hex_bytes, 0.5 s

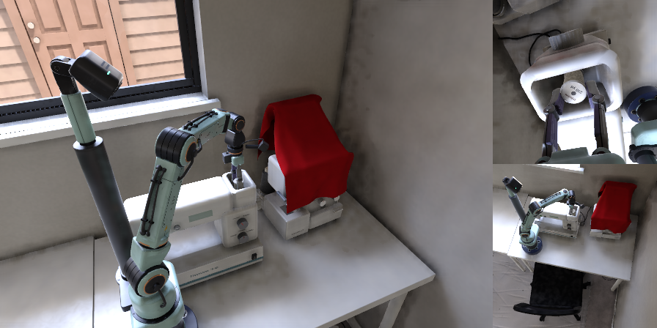R -41 575 760, 0 100 0, 37 0 -93, 30. Camera 860, -1 56 83, 100 2 0

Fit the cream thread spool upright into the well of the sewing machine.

800800800800800800861
